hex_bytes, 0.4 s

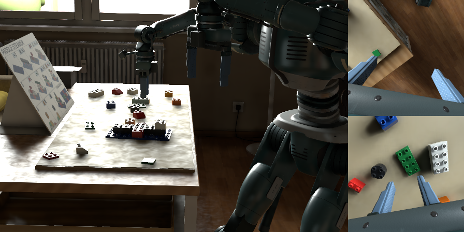R -96 450 2031, 0 100 0, 9 0 100, 45. L 87 267 1394, 0 100 0, 61 0 -79, 110. Base. Camera 520, 1 25 97, 100 -2 0

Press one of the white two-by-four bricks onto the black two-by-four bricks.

8F5B6785F7F98037F2968800800800800800800000800800800
